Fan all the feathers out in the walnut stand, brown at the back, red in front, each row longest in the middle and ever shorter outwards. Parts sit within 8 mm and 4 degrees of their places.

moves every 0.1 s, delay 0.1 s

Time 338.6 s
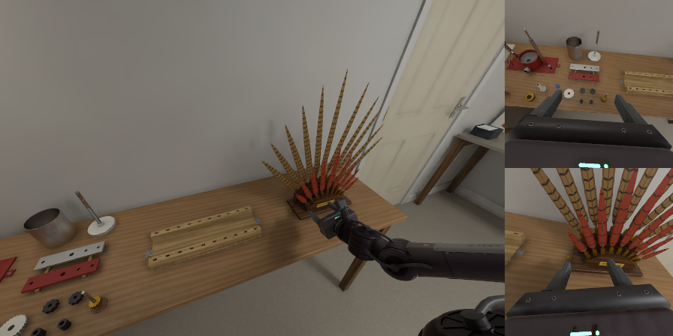C536 R563632365483541590591472530075e621554271 L371585274477571567594500533100e387573164 E480535

R502479477498498517500
R502480479498499516500
R502485484499499511500
R501490490499499507500
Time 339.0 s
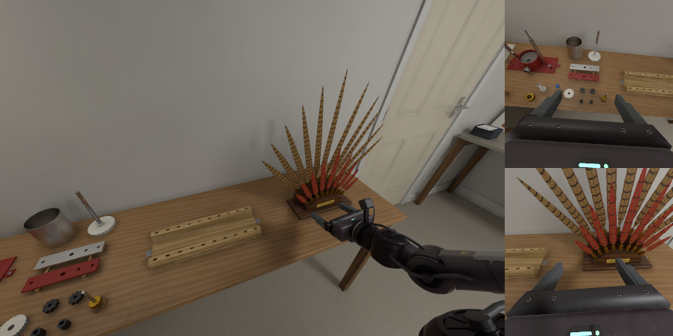C536 R563624356472538588595496532100e622543261 L371585274477571567594500533100e387573165 E480535

R500495495
R500498498500500501500
hold
hold
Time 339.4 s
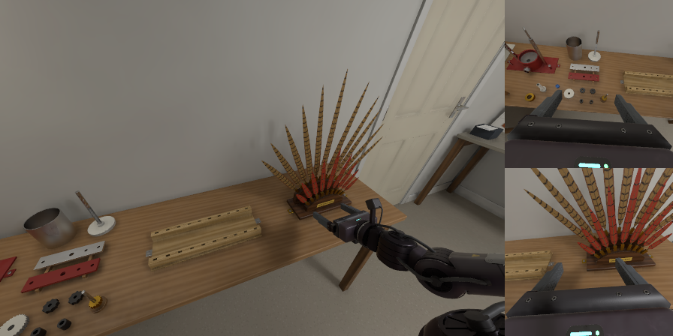C536 R563622354470538588595500533100e622540259 L371585274477571567594500533100e387573165 E480535

R501500499
hold
hold
hold
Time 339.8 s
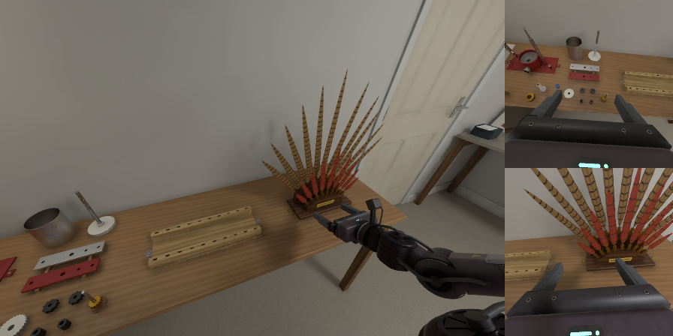C536 R564622354470537588595500533100e622540259 L371585274477571567594500533100e387573165 E480535

hold
hold
hold
hold
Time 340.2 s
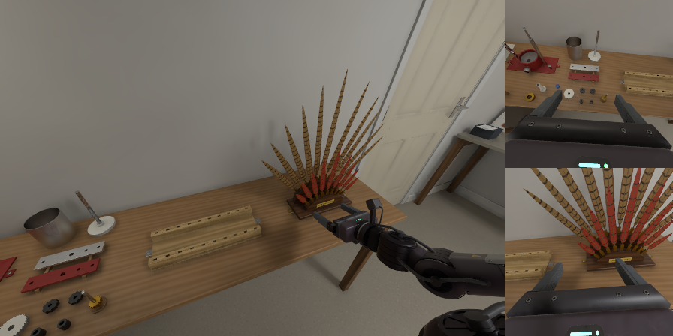C536 R564622354470537588595500533100e622540259 L371585274477571567594500533100e387573165 E480535

done
